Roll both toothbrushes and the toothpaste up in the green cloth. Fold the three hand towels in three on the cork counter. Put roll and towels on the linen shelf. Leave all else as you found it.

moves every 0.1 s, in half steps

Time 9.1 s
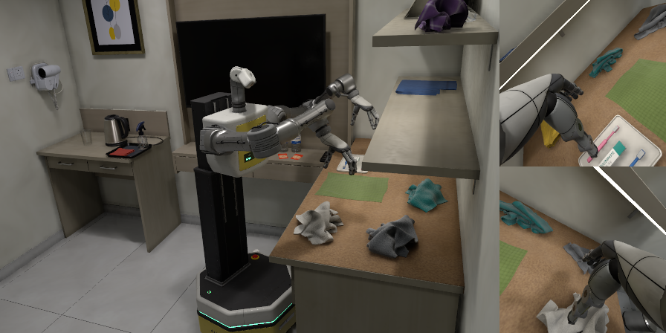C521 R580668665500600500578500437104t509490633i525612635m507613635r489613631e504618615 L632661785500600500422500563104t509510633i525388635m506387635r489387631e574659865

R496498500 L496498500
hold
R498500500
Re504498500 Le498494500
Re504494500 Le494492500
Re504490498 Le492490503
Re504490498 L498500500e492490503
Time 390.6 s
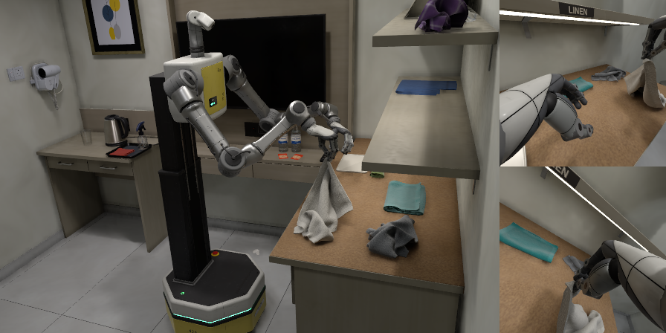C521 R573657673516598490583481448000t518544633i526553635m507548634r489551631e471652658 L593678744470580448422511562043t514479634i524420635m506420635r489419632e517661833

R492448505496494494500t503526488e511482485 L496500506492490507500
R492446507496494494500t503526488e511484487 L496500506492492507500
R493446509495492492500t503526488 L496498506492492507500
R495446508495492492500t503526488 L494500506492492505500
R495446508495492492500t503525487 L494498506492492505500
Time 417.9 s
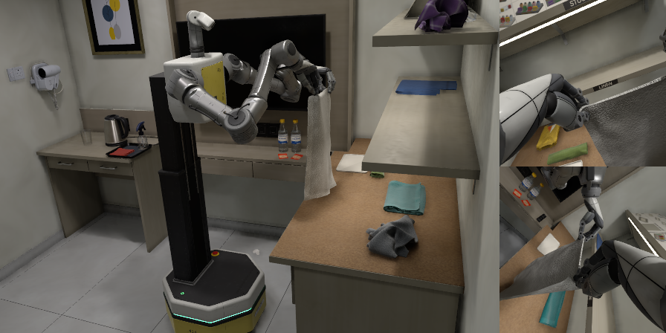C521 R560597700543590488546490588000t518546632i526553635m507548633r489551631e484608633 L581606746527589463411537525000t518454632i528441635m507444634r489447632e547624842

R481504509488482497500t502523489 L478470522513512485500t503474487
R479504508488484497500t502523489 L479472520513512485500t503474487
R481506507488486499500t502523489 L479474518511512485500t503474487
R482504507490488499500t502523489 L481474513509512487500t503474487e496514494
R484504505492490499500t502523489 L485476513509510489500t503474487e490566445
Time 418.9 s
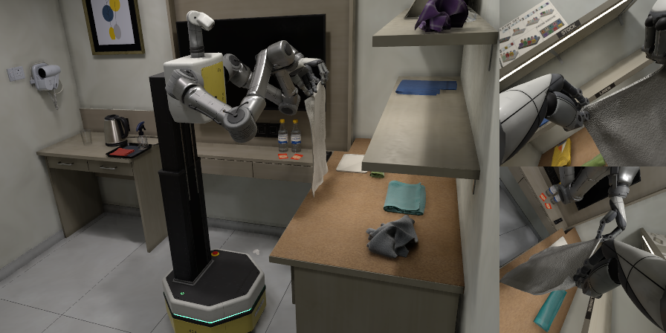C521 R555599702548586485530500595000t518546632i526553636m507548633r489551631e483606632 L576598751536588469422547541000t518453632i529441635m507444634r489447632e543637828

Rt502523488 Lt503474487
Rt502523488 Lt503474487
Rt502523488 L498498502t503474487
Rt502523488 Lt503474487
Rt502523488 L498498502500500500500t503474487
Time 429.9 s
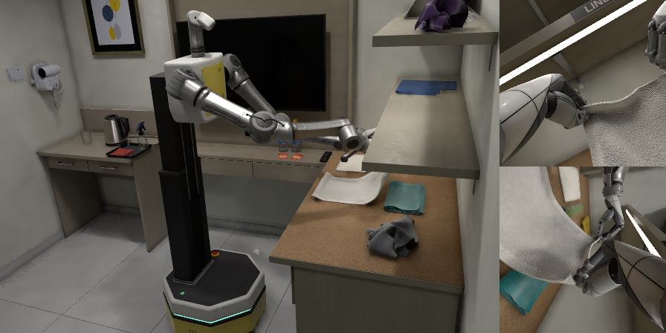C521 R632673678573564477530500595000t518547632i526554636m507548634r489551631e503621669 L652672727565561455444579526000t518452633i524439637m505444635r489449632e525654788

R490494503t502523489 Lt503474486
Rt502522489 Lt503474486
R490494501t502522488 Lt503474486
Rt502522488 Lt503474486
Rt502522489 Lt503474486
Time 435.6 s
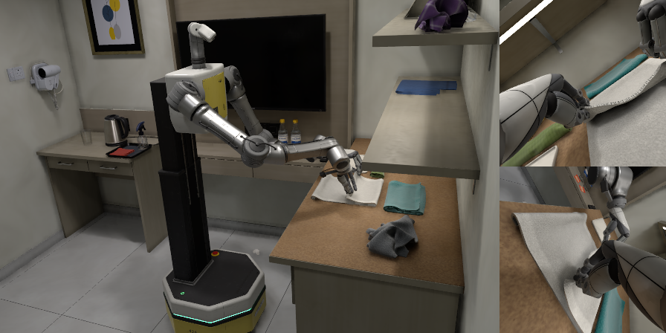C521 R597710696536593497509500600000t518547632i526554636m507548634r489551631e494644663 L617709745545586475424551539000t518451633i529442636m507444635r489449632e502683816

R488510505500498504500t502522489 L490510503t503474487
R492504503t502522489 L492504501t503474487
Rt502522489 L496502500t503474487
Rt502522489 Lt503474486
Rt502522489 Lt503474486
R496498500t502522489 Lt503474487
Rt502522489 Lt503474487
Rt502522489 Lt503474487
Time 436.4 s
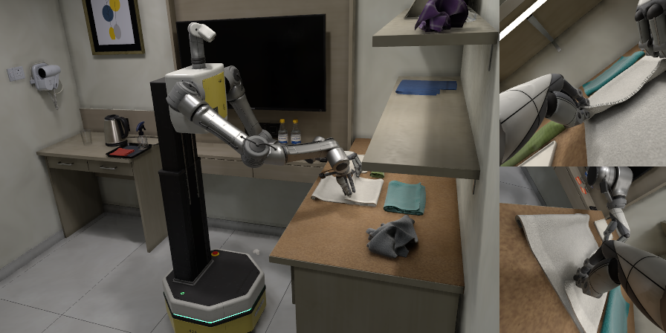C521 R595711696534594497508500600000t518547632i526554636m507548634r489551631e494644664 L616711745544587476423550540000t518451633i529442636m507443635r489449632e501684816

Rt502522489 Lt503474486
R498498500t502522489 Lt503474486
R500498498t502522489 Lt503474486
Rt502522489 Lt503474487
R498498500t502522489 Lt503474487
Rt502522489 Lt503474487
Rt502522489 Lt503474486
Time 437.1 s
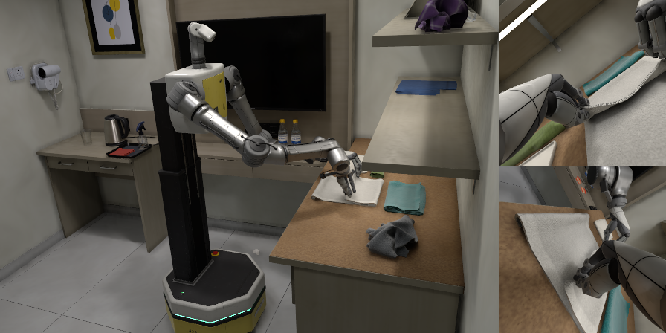C521 R596712696534594497508500600000t518547632i526554636m507548634r489551631e495644664 L616711745544587476423550540000t518451633i529442636m507443635r489449632e501684816

Rt502522489 Lt503474486
Rt502521490i494481491 Lt503475487r500499500
Rt500512495i496490495m499501499r500506501 Lt501486493i494511495m499503498r499493501
Rt497492501i500507500m500517502r500517501 Lt498508500i496496499m499489500r499482502
Rt496477503i501520500m501527503r500524500 Lt496524501i497484500m500482500r500479501
Rt495474503i500520500m501525502 Lt495527502i498483499m500484500r500482499
Rt497484502i499516500m499513500r500510499 Li498486500m500487500
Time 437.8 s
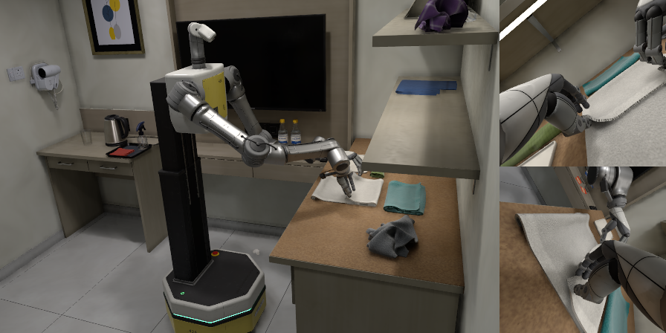C521 R596712696534594497508500600027t515529634i526571636m508572636r489574632e495644664 L616711745544587476423550540026t515470634i526428636m506428635r488427632e501684816

Rt499495500m499505499 Lt499506500i499494500m500494500r500495499
Rm499502500 Li499499500
Rr500501500
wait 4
R496498500 L496498500
hold
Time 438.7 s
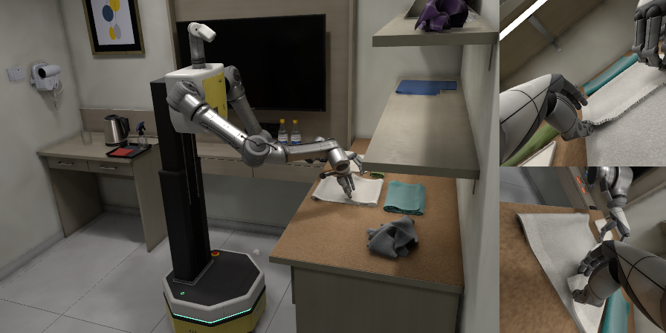C521 R596712696534594497508500600037t514524634i525578636m506577635r489578631e495644664 L616711745544587476423550540038t514477634i524422635m506422635r488422632e501684816

hold
hold
R494496500 L496496500
R494492500 L492496503502500502500
R494490500 L490494505
R492486503 L488492505502500504500
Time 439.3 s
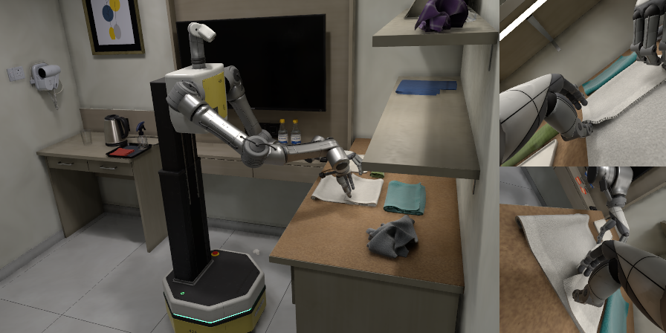C521 R595710696534594497509500600037t514524634i525578636m506577635r489578631e494644664 L614710746543587477423549541038t514477634i524422635m506422635r488422632e501684817

R490484505500502500500 L486490505502500504500
R488480503500504500500 L484488505504500506500
R484474503500512502500 L481480507505498510500e509496507
R478468506500522506500 L479472510507498514500e515494511
R475466508501528508500 L475468510507498516500
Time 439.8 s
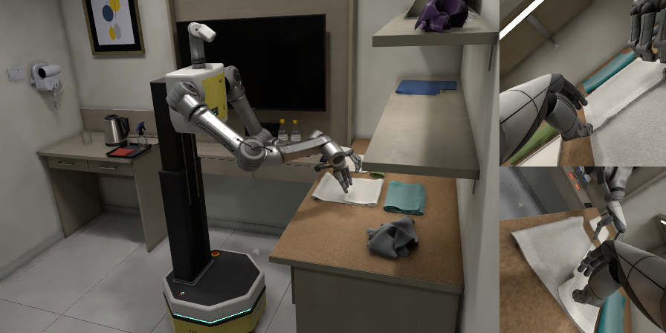C521 R592705697531595493520501598037t514524634i525578636m506577635r489578631e490646658 L610706748536591482419540542038t514477634i524422635m506422635r488422632e502683820

R475466508502530506500 L475466510509498517500
R481472507502524504500e483504481 L481472507507498514500
R484482505502518504500 L486478503505500510500
R492488503502510502500 L492488503
hold
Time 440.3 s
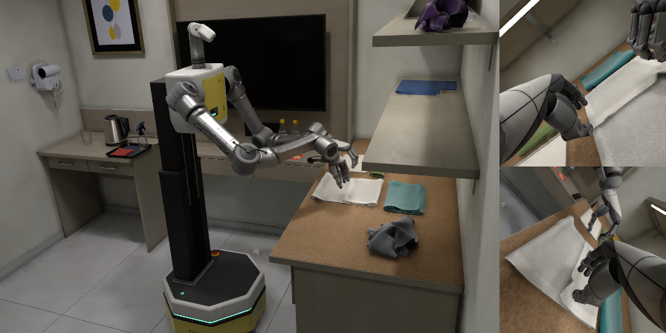C521 R588700699526596490536500593037t514524634i525578636m506577635r489578631e485648654 L606701750528595486415531542038t514477634i524422635m506422635r488422632e505682823

R498498500500500500500
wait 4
L498500498
hold
hold
hold
R496496500500504500500
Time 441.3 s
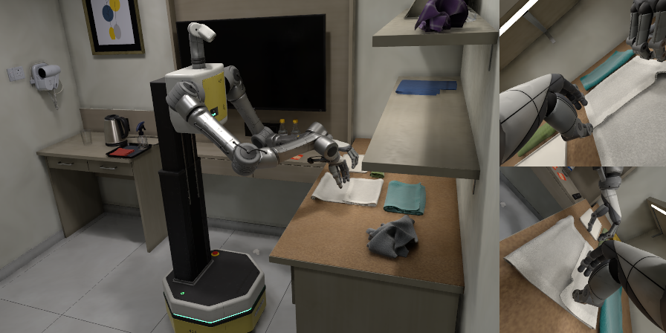C521 R588700699526596490535500593037t514524634i525578636m506577635r489578631e485648654 L606701749528595486415531542038t514477634i524422635m506422635r488422632e505682822

R492496501500506500500 L496496502502500502500
R490496503500512502500 L490496505
R486496505502518504500 L486494505502498504500
R484496505502522504500 L484494507502498504500
R482494505502526504500 L482492507502498506500
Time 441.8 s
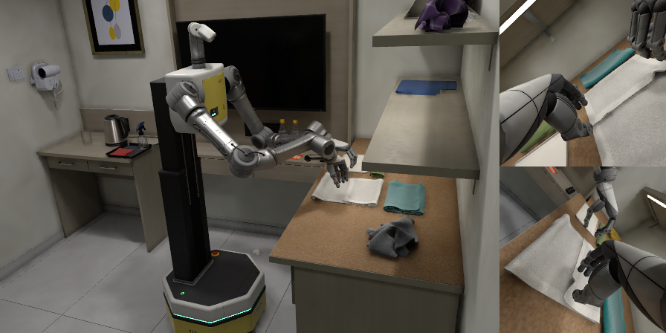C521 R586699699522597488547500588037t514524634i525578636m506577635r489578631e482651653 L604701751526596488414529542038t514477634i524422635m506422635r488422632e505682823

R480494505502532504500 L481494507502500506500
R477494508502534504500 L479494508503500508500
R477494508502536504500 L479494510505498508500
R477494508504538504500 L477492510505498508500
R474494506504538504500 L477492508503498508500
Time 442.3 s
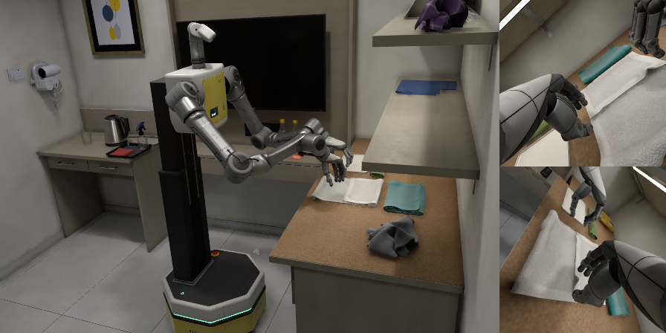C521 R580698701514598485571500570037t514524634i525578636m506577635r489578631e476658656 L599700753520598491412522542038t514477634i524422635m506422635r488422632e504682824

R474494506504538504500 L477494508503498508500
R477494508504538504500 L479496510505498508500
R479496508504536504500 L479496510504500506500
R478496506504534502500 L481496507502500506500
R478500504504532502500 L482496507502498506500
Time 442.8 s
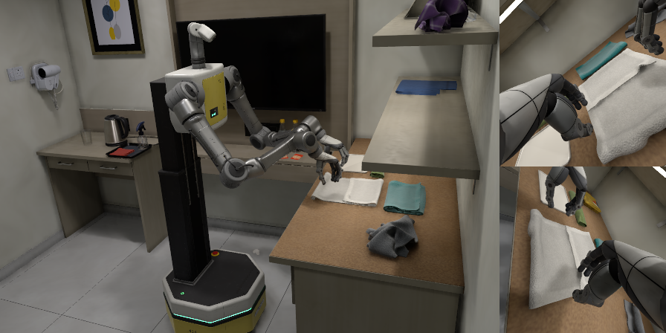C521 R574697702507599486590500543037t514524634i525578636m506577635r489578631e471666662 L593699755514599493410516542038t514477634i524422635m506422635r488422632e503682826

R478500506506532502500 L482498507502498506500
R480504505506532504500 L482500505502498506500
R478506506504534502500 L482502507505498508500
R476508506504536502500 L482504507505498508500
R476510506506536502500 L482506507502500506500
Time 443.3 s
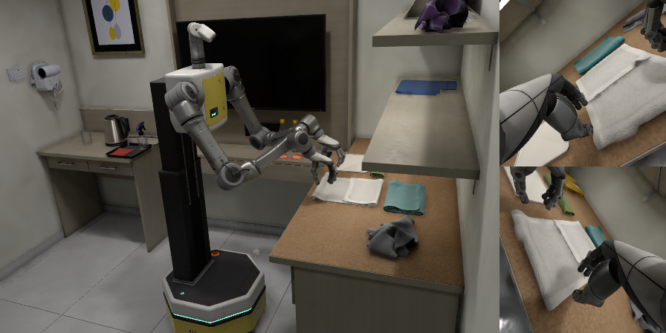C521 R569699704501600490599500514037t514524634i525578636m506577635r489578631e466673670 L589700757508600496409509540038t514477634i524422635m506422635r488422632e502682826

R476512506508536499500e486516523 L482508505502500506500
R476514506506536500500e488508507 L482508505502498506500
R476514504506534500500e494502496 L482508505502498506500
R478514504506532500500e496502496 L484508505502498506500
R480512505506530500500e495506508 L486506505502498506500
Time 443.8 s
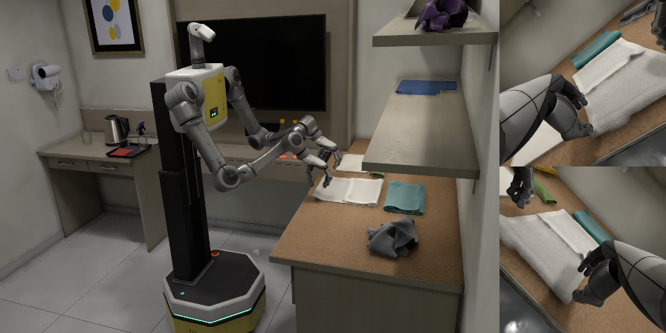C521 R563702705500600497599500483037t514524634i525578636m506577635r489578631e463676672 L585702759503600498408504539038t514477634i524422635m506422635r488422632e500683826

R482510505504526500500e493510517 L486506505502498504500
R484508505502520500500e496504506 L488504505502500504500
R488506501502514500500e502498494 L492504503
R494504498502508500500e503494488 L496500500500500502500
R496502500502504500500e504494494
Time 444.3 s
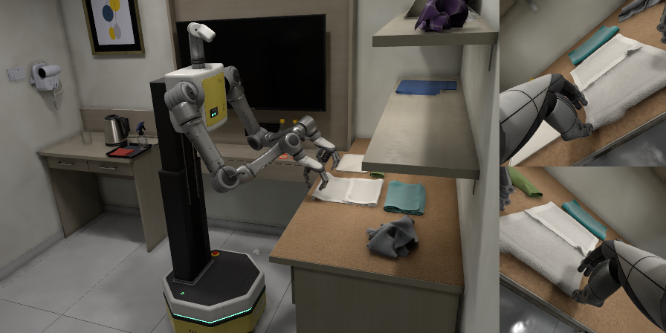C521 R561705706500600500594500467037t514524634i525578636m506577635r489578631e462677673 L583704760500600500408500539038t514477634i524422635m506422635r488422632e499684827

Re504496498
hold
hold
R498500498 L498500500
R498504498 L496504498
R498508498 L496510498
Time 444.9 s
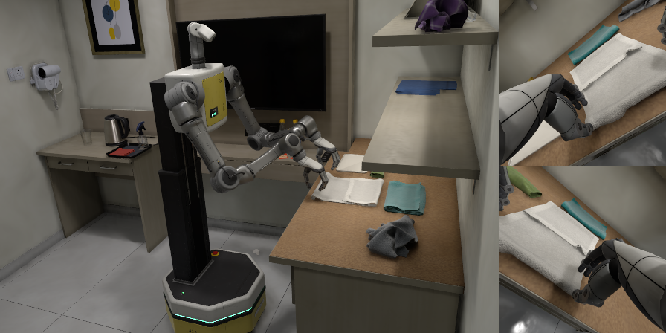C521 R560705706500600500594500466037t514524634i525578636m506577635r489578631e461676673 L583704760500600500408500539038t514477634i524422635m506422635r488422632e499683827

R498512500 L496514498
R498518500 L496518500
R496520500500502500500 L496520500
R496522500 L494524500
R496522500 L494524500
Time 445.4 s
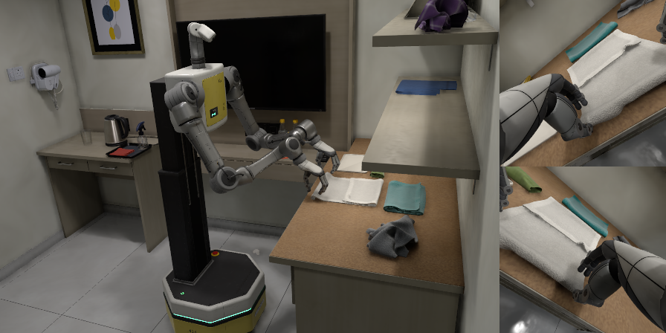C521 R560710706500600500594500465037t514524634i525578636m506577635r489578631e460677674 L582710760500600500408500539038t514477634i524422635m506422635r488422632e497684827

R498522500 L496524498
R498520500 L496522498
R498520500500502498500 L496520500
R498516500 L496516500
R496510500 L496510500
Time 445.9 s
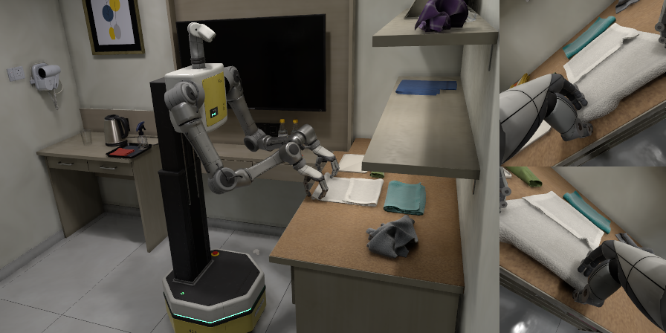C521 R560716706500600500593500464037t514524634i525578636m506577635r489578631e458679675 L582715760500600500408500539038t514477634i524422635m506422635r488422632e495685827

R496506500 L496506498
R498504500
hold
L498500500m500501500
Li501500500
hold
Rm500501500
Lm500500501
L498500500
R498502500 L498502500
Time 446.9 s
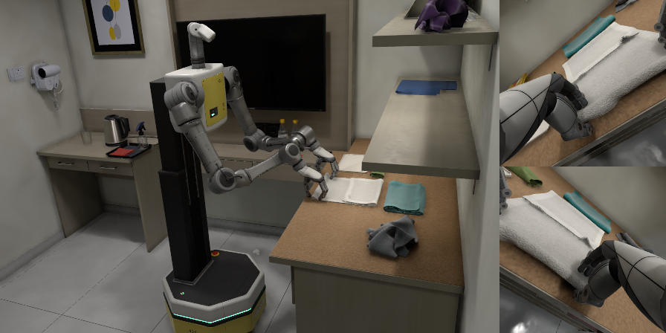C521 R560717706501600500593499464037t514524634i525578635m506577635r489578631e458679675 L581716760500600500408500539038t514477634i525422635m506422636r488422632e494685827

R498504500 Lm500501500
hold
R496504500500500502500 L498504500
Rm501501501
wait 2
Ri500499500m500501501
hold
R498504500 Li499500500
hold
Rt501503500i500496500m500497500r500496500 Lt500497500i500503500m500504500r500504500
Rt501505500i500495500m500495500r500495500 L498502500t501496500i500504500m500505500r500505500
Ri500495500m500495500r500495500 Li500504500m500505500r500505500
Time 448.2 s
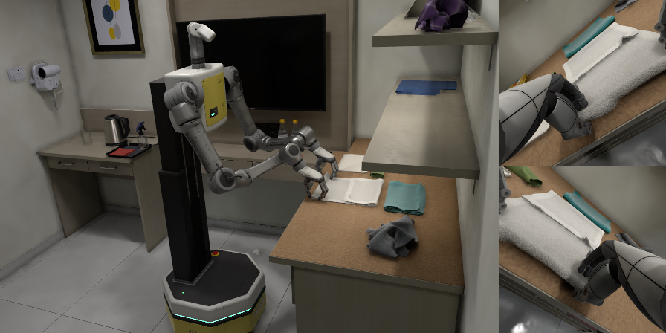C521 R560717706501600500593499464033t515526634i525576636m507576636r489575631e458679675 L582717760501600499408501539034t515474634i525424635m506424635r488425632e494685827

Rt501504500i500494500m500495500r500495500 Lt500497500i500505500m500505500r500505500
Rt501503501i500493500m500494500r500495500 Lt500497501i500505500m500505500r500505500
R494504500t501503500i500493499r500495500 Li500506500m500506500r500506500
Rt501504500i500497499m500494499r500495500 Lt501496500i500506500m500506500r500506500
Rt501505500m500494499r500495500 Lt501494500i500507500m500506500r500506500
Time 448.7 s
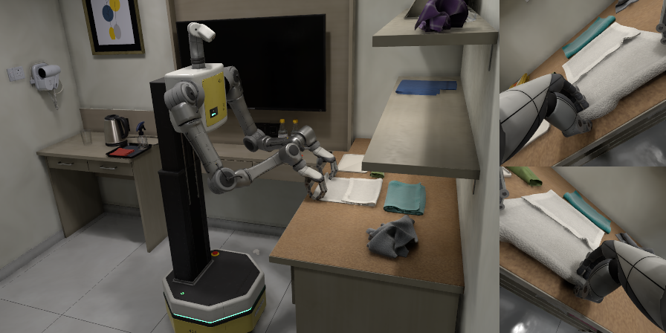C521 R560717706501600500593499464021t516533634i525572636m507569636r489566631e458679675 L582716760501600499408501539023t515469634i525430636m506430636r488435632e494685827

Rm500494500r500495500 Li500507500m500506500r500506500
Rt501504500m500495500r500495500 Lt501495500i500508499m500507499r500506500
Rt501505500m500499500r500495500 Lt501495500i500509499m500507499r500506500
Rt501505500r500495500 Lt501495500i500508499m500507499r500506500
Rt501505500r500495500 Lt501495500i499508499m500506500r500506500
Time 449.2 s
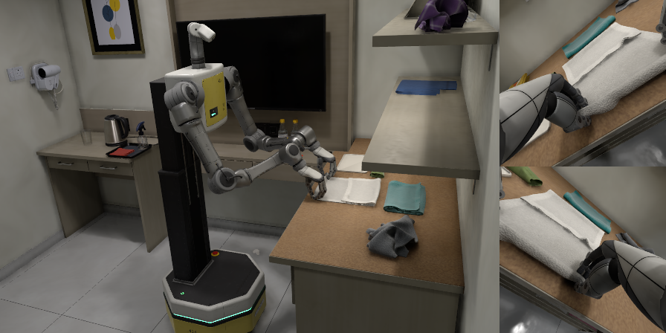C521 R560717706501600500593499464015t516538635i525572635m507568636r489558632e458679675 L582716760501600499408501539007t516462635i526438636m507438636r488444632e494685827

Rt501506500r500494500 Lt501494500i499503499m500506500r500505499
Rt501506500r500494500 Lt501493499m500502499
Rt501507499 Lt501494499
Rt501506498i500498500m500497499r500510499 Lt501493497i499507498m499505498
Rt501511497i499495499m500495499r500510499 Lt501489496i499509497m499507498
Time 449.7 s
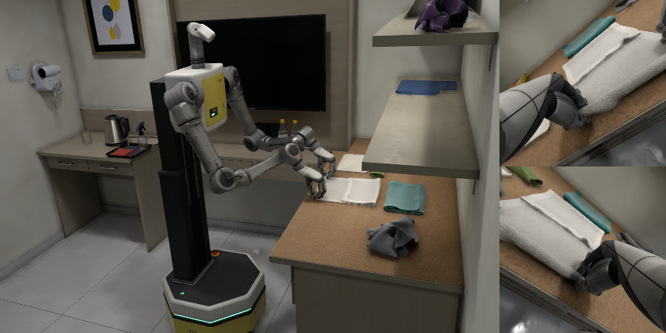C521 R560716706500600500593499464013t517541635i525572636m507568636r489558631e458679675 L582716760501600499408501539005t517460635i525439636m506439636r488448631e494685827

Rt502514495i499493498m499494498r500508500 Lt501487496i498510497
Rt501513495 Lt501487496
Rt501510496 Lt501487496
Rt501509497 Lt501487496
Rt501508497 Lt501487496
Rt501508497 Lt501487496
Rt501509497 Lt501487496
Rt501509497 Lt501487496
Rt501509497 Lt501487496
Rt501509497 Lt501487496
Rt501509497 Lt501487496
Rt501509497 Lt501487496
Rt501509497 Lt501487496
Rt501509497 Lt501487496
Rt501509497 Lt501487496
Rt501509497 Lt501487496
Rt501509497 Lt501487496
R498506498t501509497 Lt501487496
Rt501509497 Lt501487496
R498504498t501509497 Lt501487496
Rt501509497 Lt501487496
Rt501509497 Lt501487496
Rt501509497 L496506502t501487496
Rt501509497 L496504502t501487496
Rt501509497 Lt501487496
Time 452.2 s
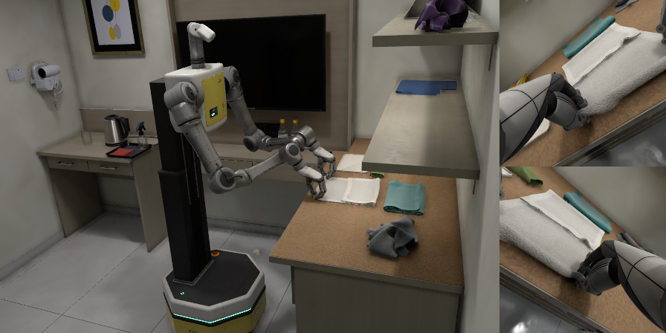C521 R560717707500600500593500465006t518546634i524568635m506567636r489562631e458679675 L582716760501600499408501539004t517460635i525440636m506439636r488448631e494685827

Rt501509497 Lt501487496
Rt501509497 Lt501487496
Rt501509497 Lt501487496
Rt501509497 Lt501487496
Rt501509497 Lt501487496
Rt501509497 Lt501487496
Rt501509497 Lt501487496
Rt501509497 Lt501487496
R498502498t502516494i499492498m500493498 Lt502480492i498512495m500509496
R498500498t503527488i499486496m500490496 L498502500t504469486i497518492m500512494
R498496496500502500500t503529485i498485495m500488495 L498498500t504466484i496520491m499513494
R500492496t503528486 L500492498502498502500t504467484
R500486496500504502500t503528486i498485495 L502486498t504467484
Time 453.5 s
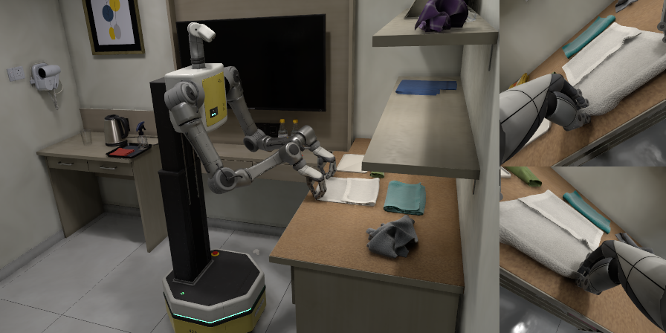C521 R561716706500600500593500464003t518549633i524568635m506567636r489562631e459679675 L582716760500600500408500538001t517458634i528443635m506439636r488448631e495685826

R500480496t503527486 L504480496t504467484i493517492
R502476498500502500500t503527486 L504478498t504468485
R502476498500502500500t503527486e515488487 L504478498t504469485
R504474498t503527486e519486483 L506478496t504468485i501520491
R508474495500500498500t503527486e517488487 L510474495500500498500t504468485
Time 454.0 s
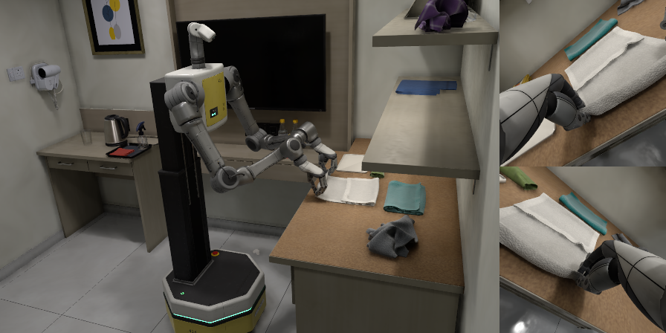C521 R561711706500600500592500462003t518549633i524568635m506567636r489562631e462677673 L583712759500600500407500538000t517457634i519440636m505443635r488448631e498684825

R512472493498500496500t503527486e516490493 L514472493500500496500t504468485
R516468493498498494500t503527486 L518468493498502494500t504469485i502521491
R519468491497498492500t503527486 L519468493497502492500t504469485
R523470490497498492500t503527486 L521468490497502492500t504469485
R525472488497498492500t503527486 L523472488497502492500t504469485i494519492
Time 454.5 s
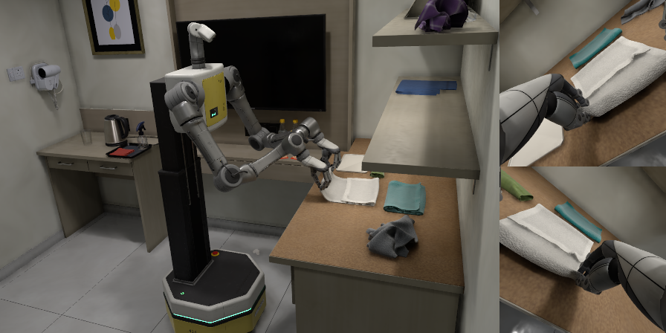C521 R566703704505600498593495463003t518549633i524568635m506567636r489562631e465674672 L588704757505600499408505539000t517457634i529443636m505442635r488448631e502683824

R527474488497498492500t503527486 L527474488495502492500t504469485i493517492
R529478486497498492500t503527486 L531478488495504492500t504469485
R533478484497496492500t503527486 L533478485497504492500t504469485i493518492
R535482483497496492500t503527486 L535482483497504492500t504469485
R537486483498496494500t503527486 L537486483498504494500t504469485
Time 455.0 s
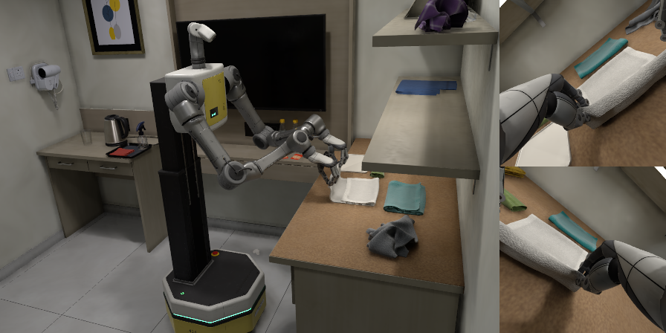C521 R574698700510599496593489466002t518549633i524568635m506567636r489562631e470671670 L596699754510599496409511541000t517456634i528442636m505442635r488448631e508680822

R537492483498498496500t503527486 L537492483t504469485
R537496483t503527486 L537496485498502498500t504469485
R535498483500498498500t503527486e526478494 L535498485t504469485
R535498483t503527486 L535498485t504469485
R535500483t503527486 L535498483500502500500t504469485
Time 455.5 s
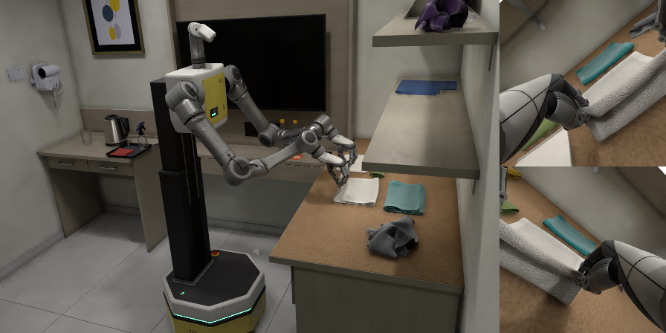C521 R585697696512599495594487468002t518549633i524568635m506567636r489562631e476666669 L607698749512599494411513543000t517456634i528442636m505442635r488448631e515677818

R533500485t503527486 L533500484t504469485
R533502485500498500500t503527486 L533502485t504469485
R531504488t503527486e528476496 L531504488502502500500t504469485
R529508486502498502500t503527486e529470492 L531508488502502502500t504469485
R529510486502498506500t503527486 L529512486502502504500t504469485
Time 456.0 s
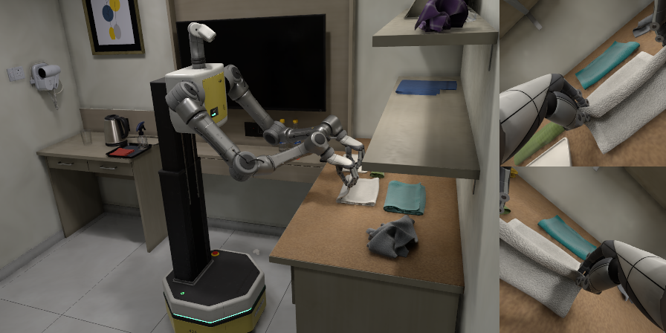C521 R594699692511599496594488469002t518549633i524568635m506567636r489562631e482661669 L616699745510599495411511545000t517457634i528442636m505442635r488448631e522672813

R529512486502498506500t503527486 L529512486502502506500t504469485
R525514488502498506500t503527486 L525514488504502506500t504469485
R523516488502498506500t503527486 L523514490504500506500t504469485
R521516490503500508500t503527486 L521516490502500506500t504468485
R519516491503500508500t503527486 L519518491503500508500t504468485
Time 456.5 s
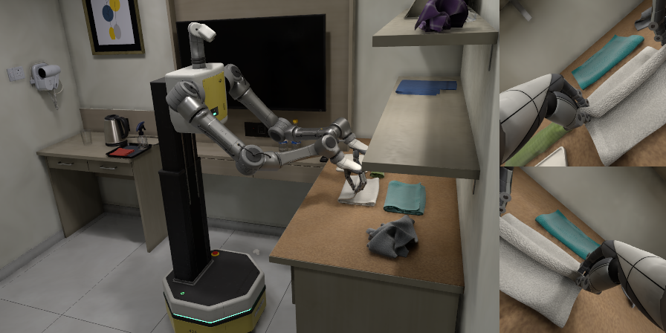C521 R601703689505600498595495470002t518549633i524568635m506567636r489562631e489655672 L623704742504600498411505546000t517457634i528442636m505442635r488448631e529667807

R519516491502500506500t503527486 L519518491504500506500t504468485
R516516493502500504500t503527486 L516514493504500506500t504468484
R510512495502500504500t503527486 L510510495t504468484m501511495
R504504496t503527486 L504504496500500502500t504468484
R500500498t503527486 Lt504468484m500511495
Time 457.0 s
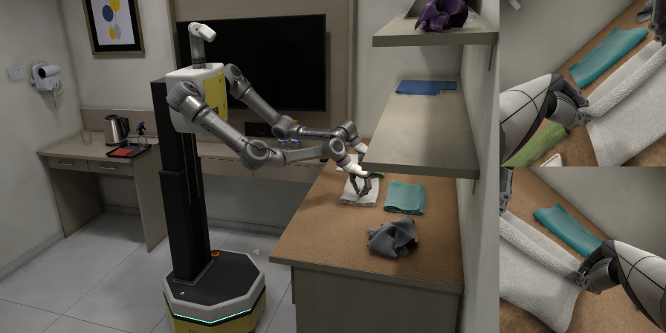C521 R605707688500600500595500470002t518549633i524568635m506567636r489562631e494652675 L627708741500600500411499546000t517456634i528442636m507442636r488448631e533663802

Rt503527486 Lt504468484i493519491
Rt503527486 Lt504468484
Rt503527486 Lt504468485i492518492
Rt503527486 Lt504468484
Rt503527486 Lt504468484
Rt503527486 Lt504468484m499512494
Rt503527486 Lt504468484
Rt502523488i499487495m500491496r500502500 L498498500t503472487i491513494m499509495r500498501
Rt499505496i500495498m500498498r500507500 L498498500500500498500t500490495i493500498m500498498r500491501
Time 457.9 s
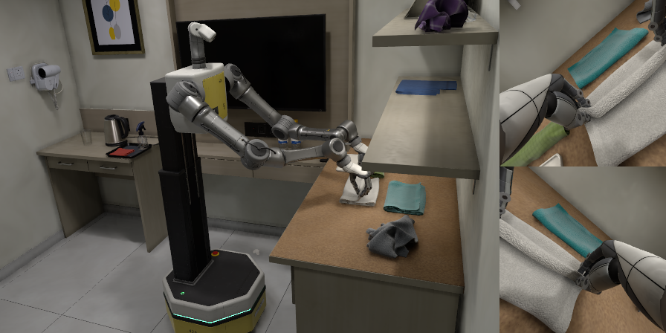C521 R605707688500600500595500470002t518549633i524568635m506567636r489563631e494652675 L627708741499600500411499546000t517456634i529443636m506441636r488448631e533663802

R498498500498500496500t497484500i501505500m500506499r500512500 L500496500500500496500t498512500i496483501m501488499r500480501
R498498500498500494500t496477501i501509501m500509500r500512500 L500496500498500494500t497520501i499484500m501488499r500476501
R498498498497500492500t496476502i501510502m500509501 L500496498495500492500t496522501i499485499m500484500r500486499
R498498498497500492500t498488501i500505501 L498498498495500492500t498511500i499493499m500491501r500494499
R498498498497500492500t499497500i500501500m500501500 L498498498497500492500t500503500i500498500m500496501
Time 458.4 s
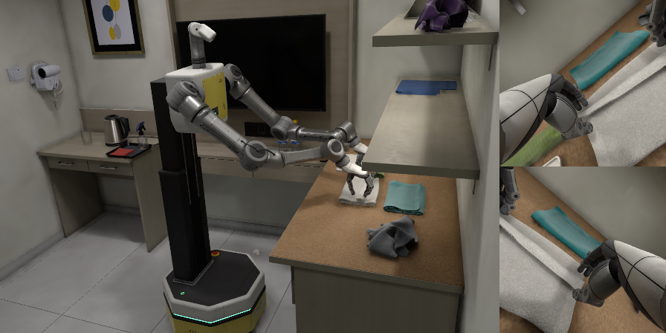C521 R606707687504600498595496470036t514525634i525577636m506577635r489577631e492653675 L628708741504600498411504546035t514475634i525423635m506424635r488424632e531664803

R500498500497500490500t500501500 L500496500495500490500t500499500i500501500
R500498498497500488500 L498498500495500488500
R498500498497500486500 L498500500493500488500
R496500498497500486500 L498500500493500488500
R498500500495500486500 L498498500493500488500
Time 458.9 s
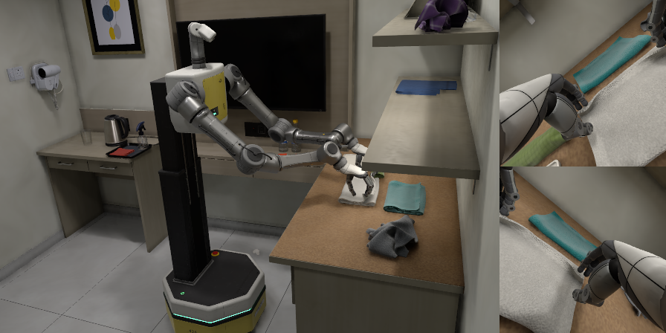C521 R607707687514599496594486470036t514524634i525577636m506577635r489577631e489657674 L629708740512599494412514545036t514475634i525423635m507423636r488423631e528667805

R500500498495500486500 L500500500495500486500
R502502498495500486500 L504500498493500486500
R506502496497500486500 L506504498493500486500
R508502495497500484500 L510502495493500486500
R510504493495500484500 L510502495493500486500
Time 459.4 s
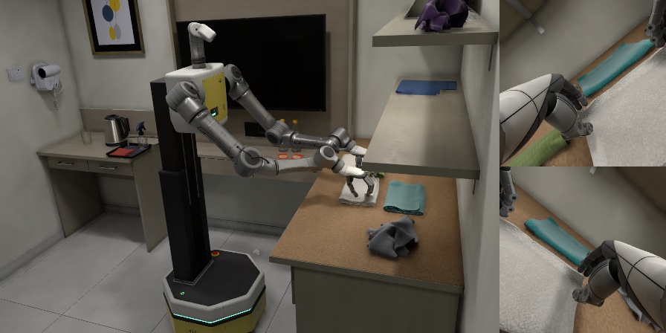C521 R609708686527596492592472471036t514525634i525577636m506577635r489577631e486660675 L631709739525596487415528544036t514475634i525423635m507423636r488423631e524670806

R510504493495500486500 L510504495493500486500
R508502497497500488500 L508504495495500488500
R504502498499500492500 L504502498497500492500
R502500498500500494500 L502500498498500494500
hold
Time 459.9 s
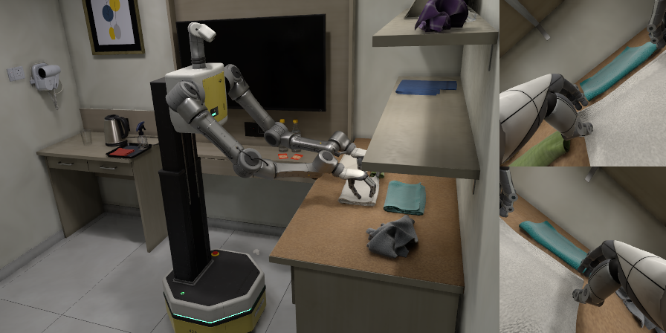C521 R612709685535593489589463472036t514525634i525577636m506577635r489577631e486661677 L633710738532593484417536543036t514475634i525423635m507423636r488423631e522672805

hold
hold
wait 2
R496494498t500498500i500502500m500502500r500502500 L496492500t500501500i500498500m500499500r500498500
R494486498500500502500e505492490 L496484500500502502500
R494476498500498502500 L496476500502502504500i500499500
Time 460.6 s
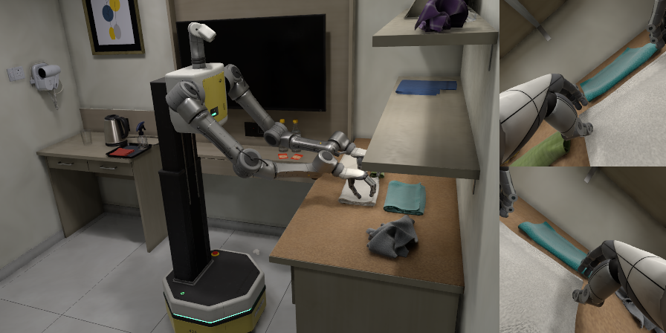C521 R611708685535593489589463472039t514523634i525578636m506578635r489579631e485661676 L633709738532593483417536543038t514476634i525422635m507422636r488421631e522672805

R494470498500496504500 L494468498502504504500t500501500
R492466499500496504500 L492466499502504504500
R490464497500494504500 L492464499502504502500
R484462495502492504500 L488462497500506502500
R475462490502490504500 L484460495500510500500
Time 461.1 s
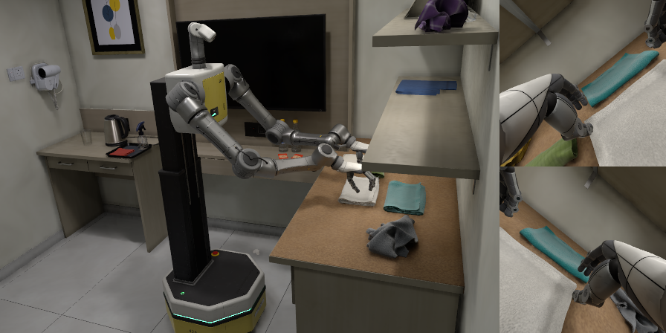C521 R609700684532594491591466476040t514523634i525579636m506579635r489579631e485659669 L632701738529594484418534547038t514477634i525422635m507422636r488421631e525670809

R463458489502488504500 L477456492500514500500e518486529
R455454483500486506500 L473452488500516500500
R447450482500482506500 L469450484500518500500
R440450480500480506500e466474422 L465450485500520500500
R438452481502480506500 L465452485500520502500
